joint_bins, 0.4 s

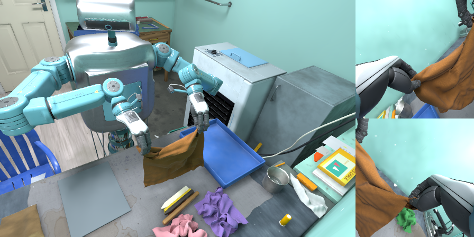R joints 101 32 -85 123 38 -88 84, 527 -67 293, 36 4 -93, 93 9 36, 0, tips 14 46 122, 22 53 125, 4 52 124. L joints 67 43 -44 129 36 -90 52, 526 166 291, 34 -5 -94, -93 15 -34, 0, tips 17 -44 122, 21 -57 125, 5 -53 122. Torso joints 298. Base. Camera 945 -253 814, -62 46 -64, 53 84 9

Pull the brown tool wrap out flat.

138 128 137 125 128 126 121 0 128 128 128 128 128 128 128 128 128 140 124 134 126 124 127 125 0 128 128 128 128 128 128 128 128 128 128 128 128 128
